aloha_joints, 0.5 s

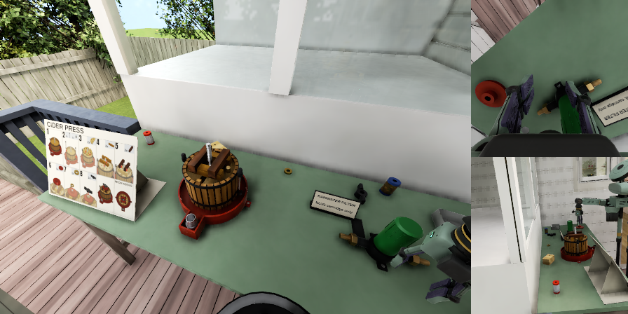R joints 108 98 -75 120 104 -99 -134, 501 -296 902, 0 0 -100, 53 85 0, 58. Torso joints 610. Base. Head 22 40. Camera 235 32 1349, 71 29 -64, 38 -93 0
[1.886, 1.702, -1.315, 2.093, 1.819, -1.721, -2.335, 0.49, 0.610, 0.000, 0.000, 0.000, 0.385, 0.697]

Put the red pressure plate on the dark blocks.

[1.933, 1.661, -1.407, 1.817, 1.702, -1.704, -2.547, 0.49, 0.610, 0.000, 0.000, 0.000, 0.382, 0.697]
